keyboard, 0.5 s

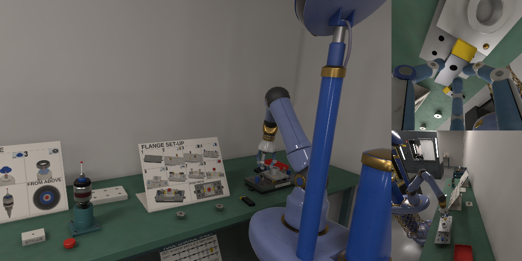R 382 521 1440, -5 100 -1, 53 2 -85, 28, tips 0 -29 147, 14 11 144, -16 11 144. Base. Camera 641, 1 23 97, 100 -5 0

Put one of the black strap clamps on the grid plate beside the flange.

> d5 f15 w1 k5 j3 x15
